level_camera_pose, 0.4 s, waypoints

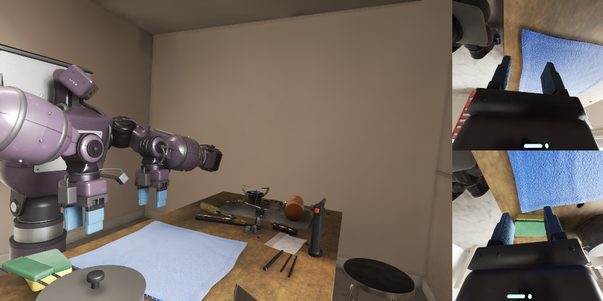R -308 228 579, 7 100 -3, 91 -8 -40, 55. L -218 230 812, 6 100 -4, 91 -7 -41, 56. Camera 1210, 0 6 100, 100 -7 0
R423557395507600497591492460055 L445558453506600496591493459056

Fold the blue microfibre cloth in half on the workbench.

R423565396507600496592492460041 L446565452506600497591494459038
